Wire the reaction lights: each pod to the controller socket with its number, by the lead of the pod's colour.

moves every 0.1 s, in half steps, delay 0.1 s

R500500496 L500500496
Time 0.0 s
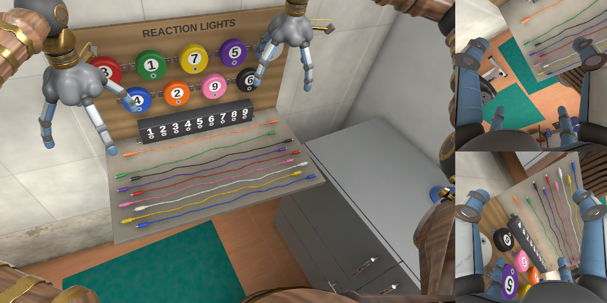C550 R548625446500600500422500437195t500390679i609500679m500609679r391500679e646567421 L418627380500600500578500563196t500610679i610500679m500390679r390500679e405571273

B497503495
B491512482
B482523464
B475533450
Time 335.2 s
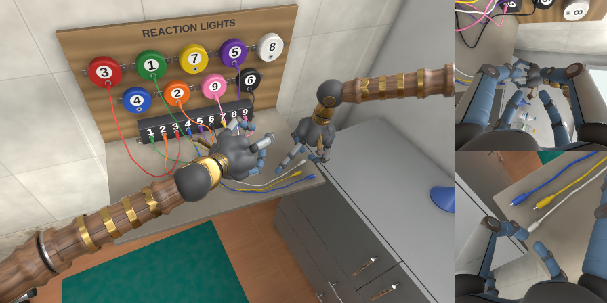C550 R579693413500600500439500579019t500481663i646500657m500520663r354500658e658575367 L526644385556534575458433562055t500537679i537500679m500463679r463500679e400623268

R498500497
R498502497
R498508497
R498516497
R499530498
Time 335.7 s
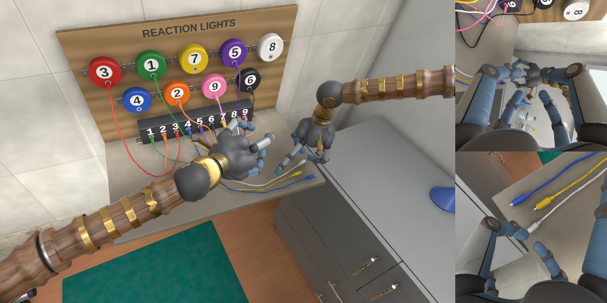C550 R579693413500600500439500579019t500481663i646500657m500520663r354500658e658575367 L526644384557534575458433562055t500537679i537500679m500463679r463500679e399623267

R499540498502498499500
R501540497
R500532496
R498520497
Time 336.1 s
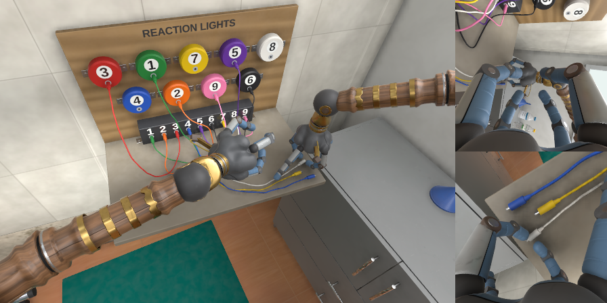C550 R579702413500600500439500579019t500481663i646500657m500520663r354500658e657581367 L525644385556534575458433562055t500537679i537500679m500463679r463500679e400623268

R498510497e508506498
Re507504496
Rt500499501
R499502498m501500501
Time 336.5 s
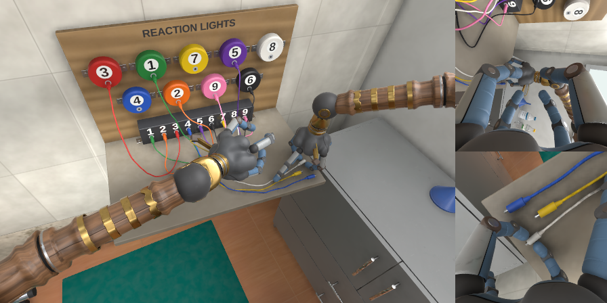C550 R579704413500600500439500579019t500481662i646500657m499520663r354500658e656582368 L525644384557534575458433562055t500537679i537500679m500463679r463500679e399624268

hold
Rt500502500m501498500
Rt500505500m500495500
hold
Rt500504500m500495500
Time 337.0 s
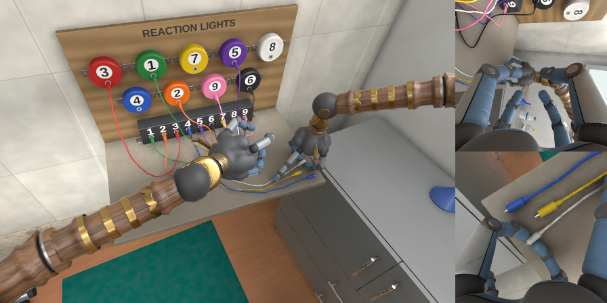C550 R579704413500600500439500579016t500483662i646500657m500518662r354500658e656582368 L526644384557534575458433562055t500537679i537500679m500463679r463500679e399623268

Rt500504501m500496501
Rt500501500m500499499
Rt500503497i496500504m500495495r504500503
Rt500505495i493500506m500490492r508500506
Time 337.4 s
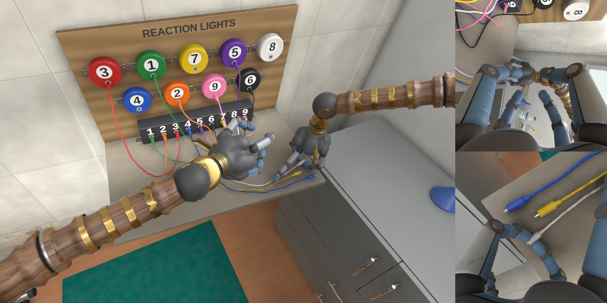C550 R579703413500600500439500579009t500486663i646500657m500515663r354500658e656582368 L525644384556534575458433562055t500537679i537500679m500463679r463500679e399623268

Rt500506495i493500506m500489492r508500506
R499496498i492500506r508500506
R499490498i492500506r508500506
R499476498t500506496i492500506r508500505
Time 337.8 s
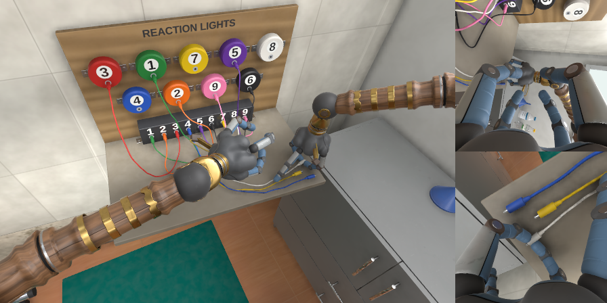C550 R579704413500600500439500579007t500487662i641500662m500514661r363500664e656582368 L526644384557534575458433562055t500537679i537500679m500463679r463500679e399623268

R498462497i492500506r508500505
R493444497i492500505r508500505e515470491
R484432496498498501500i492500505r508500504e512466493
R464428498495492503500i492500505r508500504e505476497
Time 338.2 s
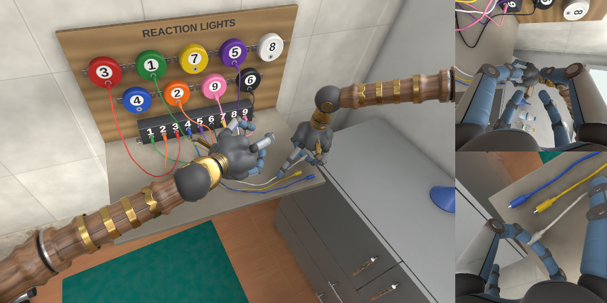C550 R579696413500600501439499579007t500487662i631500669m500514661r373500671e657577367 L526644384557534575458433562055t500537679i537500679m500463679r463500679e399624268

R444430500492486507500i492500504r507500504e487482505
R427436499489482509500
R418432500489482509500i496500502r505500503
R416434499489482509500i495500502
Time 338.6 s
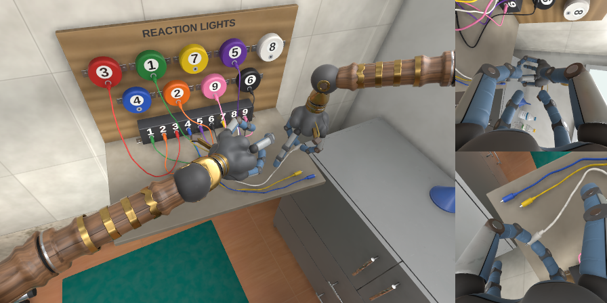C550 R568680413495600495431500573007t500487662i621500675m500514661r381500675e653571369 L525644384556534575458433562055t500537679i537500679m500463679r463500679e399624267

R421438500490482511500e464500514
R433448500492484510500
R448460498495488508500
R470480497498494504500
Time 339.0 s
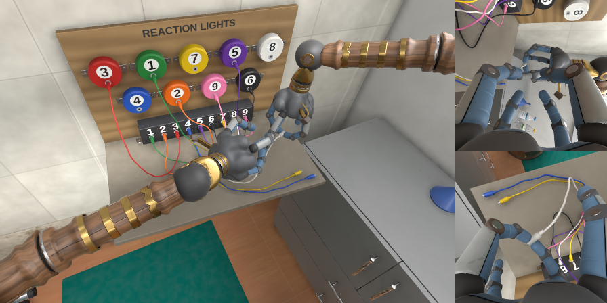C550 R551666413490599487422501563007t500487662i616500677m500514661r384500677e643569372 L525644385557534575458433562055t500537679i537500679m500463679r463500679e399623268

R491494496
hold
hold
hold
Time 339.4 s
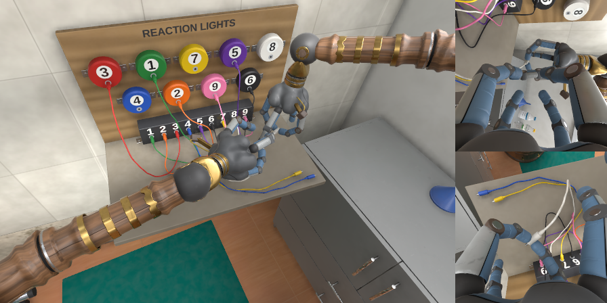C550 R547663413489598485421500561007t500487662i616500677m500514661r384500677e641569373 L526644384557534575458433562055t500537679i537500679m500463679r463500679e400623268

R499500498 L506506510
L518514526t500497500i497500500m500503500r503500500
L537522546t500491500i492500500m500509500r508500500
L546528561t500488500i488500500m500512500r512500500
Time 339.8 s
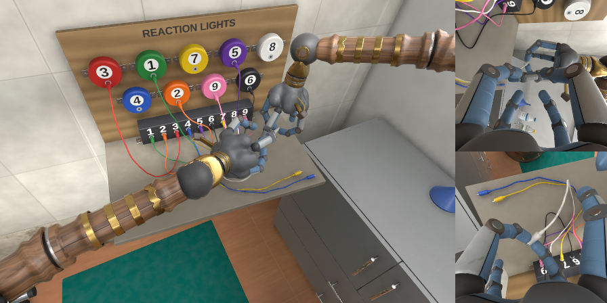C550 R547663413489598485421500561007t500487662i616500677m500514661r384500677e641569373 L528646387557534575458433562054t500537679i537500679m500463679r463500679e401624271

L548532562t500492500i491500500m500508500r508500500
L544532555t500497499i494500498m500506498r506500498
L532534542501500497500t500498500i498500500m500503500r502500500
L520534525t500498499i498500499m500502499r502500499
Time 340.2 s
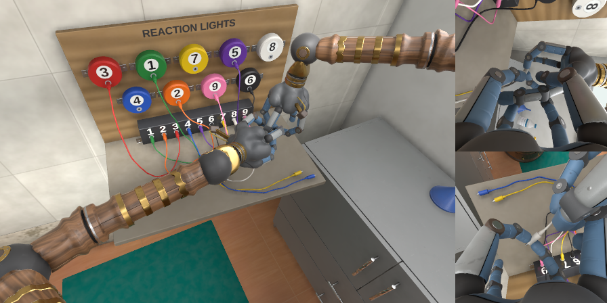C550 R548664414489598485421500561007t500487662i616500677m500514661r384500677e641569373 L537651400557535575459434562034t500526679i527500679m500473679r473500679e412629284

L511532514t500495498i494500498m500506498r506500498
L508528509t500501500i501500500m501500500r499500500
L503518505t500498500i497500499m500503499r503500499
L500510500t500501501i501500501m500499501r499500501
